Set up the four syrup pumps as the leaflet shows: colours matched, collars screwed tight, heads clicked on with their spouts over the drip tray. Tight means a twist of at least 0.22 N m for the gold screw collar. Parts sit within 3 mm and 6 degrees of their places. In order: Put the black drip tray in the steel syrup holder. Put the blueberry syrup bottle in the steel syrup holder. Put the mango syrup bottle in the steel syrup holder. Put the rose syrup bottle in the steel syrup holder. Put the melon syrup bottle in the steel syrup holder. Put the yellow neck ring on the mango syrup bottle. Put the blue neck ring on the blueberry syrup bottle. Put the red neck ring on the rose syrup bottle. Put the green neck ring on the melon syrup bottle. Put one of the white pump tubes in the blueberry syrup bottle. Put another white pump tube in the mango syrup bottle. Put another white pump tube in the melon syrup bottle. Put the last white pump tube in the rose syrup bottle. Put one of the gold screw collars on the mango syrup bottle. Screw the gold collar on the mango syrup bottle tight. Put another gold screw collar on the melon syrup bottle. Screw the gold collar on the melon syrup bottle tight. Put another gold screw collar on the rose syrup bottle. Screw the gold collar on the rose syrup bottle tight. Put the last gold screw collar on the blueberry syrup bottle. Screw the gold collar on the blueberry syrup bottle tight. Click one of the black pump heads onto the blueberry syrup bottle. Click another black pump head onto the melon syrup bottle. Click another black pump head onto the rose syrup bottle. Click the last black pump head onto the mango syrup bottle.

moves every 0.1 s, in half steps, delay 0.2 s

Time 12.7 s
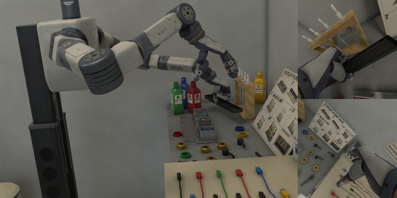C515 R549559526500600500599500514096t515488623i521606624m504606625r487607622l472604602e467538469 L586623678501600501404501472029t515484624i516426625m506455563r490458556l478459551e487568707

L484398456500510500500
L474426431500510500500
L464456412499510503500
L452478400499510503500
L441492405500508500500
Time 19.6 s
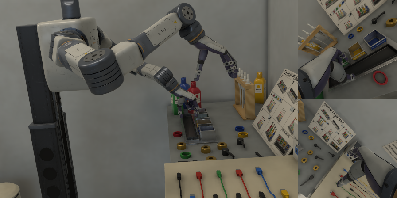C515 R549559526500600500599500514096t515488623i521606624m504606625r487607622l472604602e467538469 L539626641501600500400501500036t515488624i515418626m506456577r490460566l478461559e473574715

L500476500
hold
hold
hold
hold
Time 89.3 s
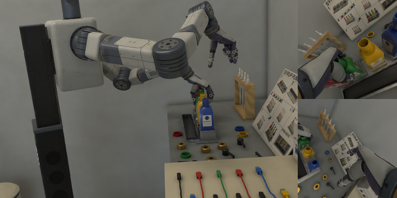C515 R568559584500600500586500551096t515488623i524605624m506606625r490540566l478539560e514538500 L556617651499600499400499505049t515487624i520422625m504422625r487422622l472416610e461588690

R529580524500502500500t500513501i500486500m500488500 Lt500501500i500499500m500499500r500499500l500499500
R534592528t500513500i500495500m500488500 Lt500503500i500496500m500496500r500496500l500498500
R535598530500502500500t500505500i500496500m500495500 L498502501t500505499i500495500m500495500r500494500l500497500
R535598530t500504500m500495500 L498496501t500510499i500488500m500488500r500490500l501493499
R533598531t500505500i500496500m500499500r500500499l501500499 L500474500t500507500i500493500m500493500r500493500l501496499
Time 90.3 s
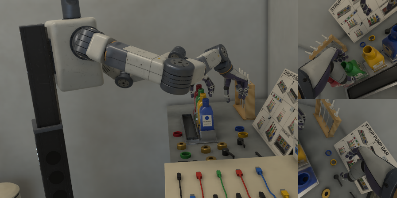C515 R583600597500600500587500549057t515513624i524584625m506587625r490540565l479539559e518554513 L556608651500600499400500505069t515496624i520411626m504411625r487412622l472410609e463585691

R534598528 L456432539
R531594528501502497500 L444442549
R525584522 L438454555501500502500
R517566515499502498500 L440460554
R509538506 L449466546
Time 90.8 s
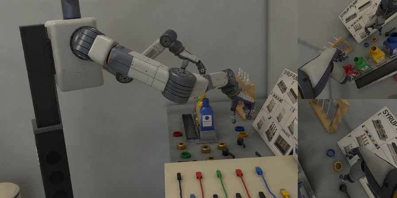C515 R592628605499600500588501547065t515507624i524587625m506587625r490540566l479539560e520565527 L546586660500600500400500505067t515494624i520412626m504412625r487412622l472410609e463581699

R504512502 L462476533
L478488518
hold
hold
hold
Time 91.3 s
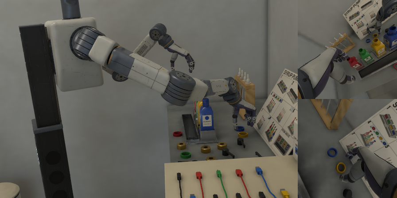C515 R593635606500600500588500547065t515507624i524587625m506587625r490540566l479539560e520569533 L536580669500600500400500505067t515494624i520412626m504412625r487412622l472410609e457580708

hold
hold
R497520499t500512500i500488500m501488500
R496540498503502501500
R494546499t500512500i500488500m500488500
R500534500t500510500i500488500m500488500
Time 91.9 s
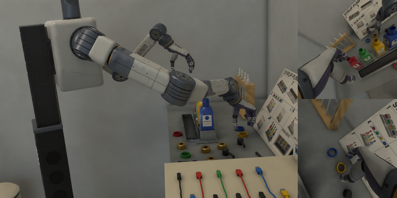C515 R593636606500600500588500547062t515508624i524585626m506585625r490540566l479539560e520569533 L536580669499600500400499505067t515494624i520412626m504412625r487412622l472410609e457580708

R499520503t500509500i500495500m500495500
Rt500501500i500494500m500499500
Rt500504499i499498499m500498499r500500499
Rt501509498i499495499m500494498r500500497l500500498
Rt502515496i499494498m500492497l501500497
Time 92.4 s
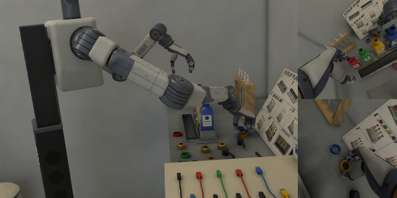C515 R593643606500600501589500546037t515520625i524571626m506572626r490540566l479539560e519573535 L536580669499600500400499505067t515494624i520412626m504412625r487412622l472410609e457580708

Rt501512498i499495499m500494498r500500497
Rt501513497i499493498m500493498r500500497l501501497
Rt501513498r500500497
Rt501514498r500500497l500500498
Ri499493499r500500497l500500498
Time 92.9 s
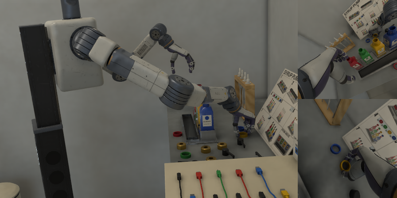C515 R593643606500600501589500546035t515520624i524570625m506570625r490540562l479540556e518573535 L536580669499600500400499505067t515494624i520412626m504412625r487412622l472410609e457580708

R500496500t501515497m500493498l500500498
R500474500500498500500r500501497l500501498
R502446499500496500500i499492498m499492498l500501498e511472479
R500422500500494500500t501515497
R497406502500492500500
R490398506500490500500r500501499l500501499
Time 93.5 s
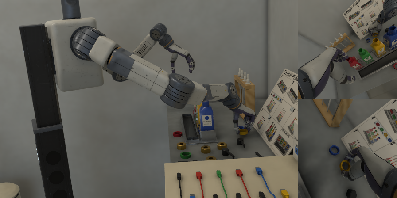C515 R593638606500600501588500547035t515521624i524570625m506570625r490541557l478541552e519570533 L536580669499600500400499505067t515494624i520412626m504412625r487412622l472410609e457580708

R480400510500488500500
R467404518500488500500
R456412528498488501500r499502499e509464485
R443424533498490501500
R431436541501490502500
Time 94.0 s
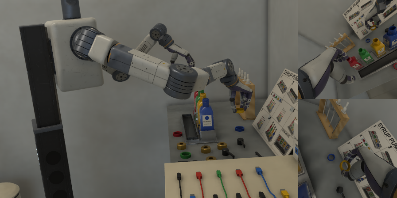C515 R589613608501600501584499555034t515520624i524570625m506570625r490541556l478542551e522561526 L536580669499600500400499505067t515494624i520412626m504412625r487412622l472410609e457580708

R424448545501490502500
R421458547500490500500
R417466549498488501500
R418472546499488503500
R433486540501490502500
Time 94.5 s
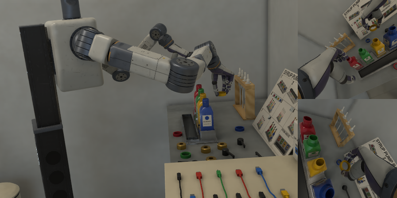C515 R571597619501600501578499562034t515520624i524570625m506570625r490543556l478542551e523556525 L536580669499600500400499505067t515494624i520412626m504412625r487412622l472410609e457580708

R450500529500494500500
R473506517 L500500500
R490502506
hold
R502500499501500502500
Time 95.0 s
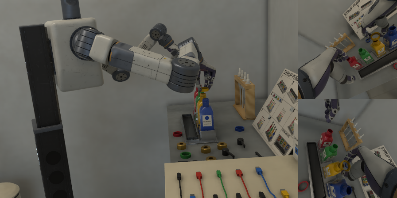C515 R555594628500600500573499568034t515520624i524570625m506570625r490543556l478542551e525557529 L536580669499600500400499505067t515494624i520412626m504412625r487412622l472410609e457580708

hold
hold
R498504504
R497510507e502498503
R497522507
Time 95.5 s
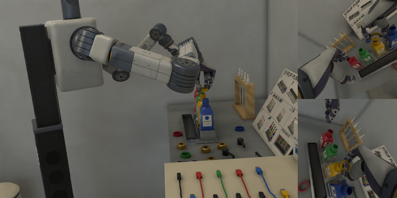C515 R555594628500600501573500568034t515520624i524570625m506570625r490543556l478542551e524558529 L536580669499600500400499505067t515494624i520412626m504412625r487412622l472410609e457580708

R499530503
R498542501
R500546500
R500538500
R500526500
